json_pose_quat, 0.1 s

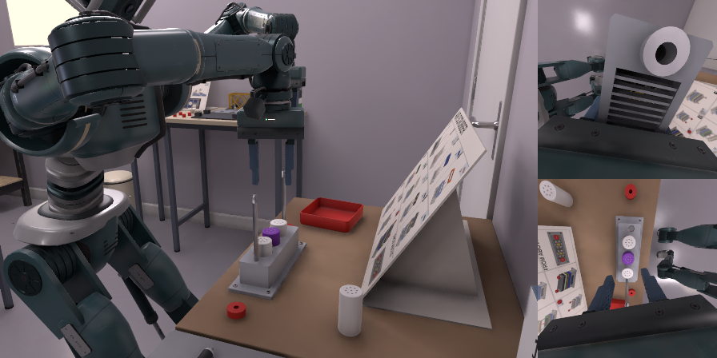R 428 -136 176, 0 0 -100, -99 -13 0, 47. L 383 199 232, -2 0 -100, 99 -15 -1, 56. Base. Camera 573 -824 393, -20 93 -30, 98 21 -1
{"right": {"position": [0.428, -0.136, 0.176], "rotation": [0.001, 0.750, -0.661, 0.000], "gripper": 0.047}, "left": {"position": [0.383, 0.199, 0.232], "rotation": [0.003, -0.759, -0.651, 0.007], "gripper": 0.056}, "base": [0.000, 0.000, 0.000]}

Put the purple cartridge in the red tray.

{"right": {"position": [0.428, -0.136, 0.163], "rotation": [-0.004, 0.747, -0.664, -0.004]}, "left": {"position": [0.382, 0.199, 0.234], "gripper": 0.042}}
